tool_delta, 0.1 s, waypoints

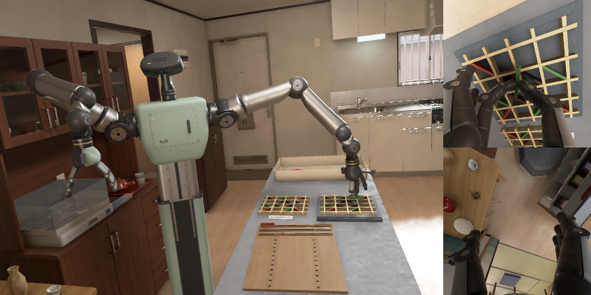R -473 330 1136, 0 100 0, 97 0 23, 126, tips 0 -75 145, 23 74 147, 0 74 147, -23 74 147. L 555 608 1560, 8 99 9, -62 12 -78, 0, tips 0 9 144, 23 -78 145, 0 -8 147, -23 -78 145. Base. Camera 687, -2 20 98, 99 11 0

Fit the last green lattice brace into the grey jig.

R500499500500500500500 L515477503499503526501t500479489i500500500m500531481r500499500 B500500499
